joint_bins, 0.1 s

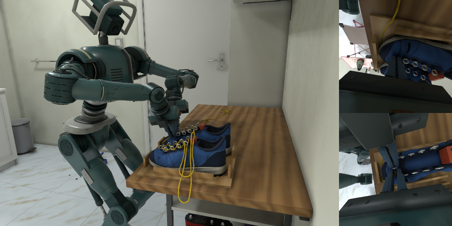R joints 89 57 -101 118 -85 51 -42, 414 -125 85, 10 50 -86, 98 10 17, 10. L joints 71 18 -82 107 62 -68 2, 411 -91 82, 20 -46 -86, 98 10 18, 4. Torso joints 310. Base. Camera 802 -1015 435, -39 88 -27, 92 40 -3

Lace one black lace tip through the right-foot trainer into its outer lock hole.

128 128 128 128 128 128 127 44 127 131 128 130 128 128 128 0 128 128 128 128
